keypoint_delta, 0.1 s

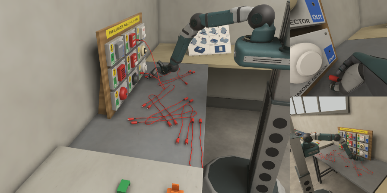R 1 630 1595, -81 58 2, 4 2 100, 14, tips 15 26 124, 16 67 125, 6 44 74. Base. Camera 1442, -2 45 89, 100 4 0

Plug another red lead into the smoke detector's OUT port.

R500502499501500509501500493t500506500i500495500m500500500 B500500500
